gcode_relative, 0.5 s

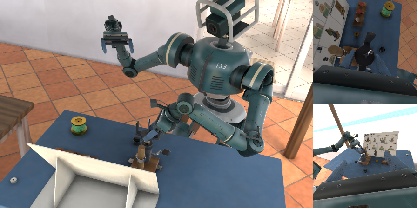R 349 -335 350, 58 79 -18, 81 -59 3, 110. L 521 5 172, 24 -53 -81, -91 -41 0, 57. Base. Camera 1309 597 970, -67 -49 -56, -63 77 9

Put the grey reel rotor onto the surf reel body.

T2 G91 G1 X-0.2 Y-0.8 Z-11.3 A0.0 B0.0 C0.0 S47.6
